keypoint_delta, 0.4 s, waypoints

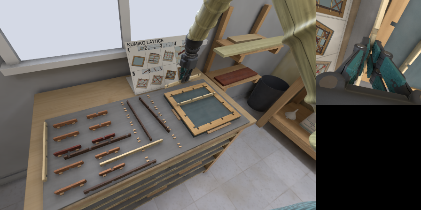R 201 517 729, 0 100 0, 53 0 -85, 7. Base. Camera 621, 6 72 69, 100 -8 0

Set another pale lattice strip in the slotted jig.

R576499380505500492496499502 B500500500
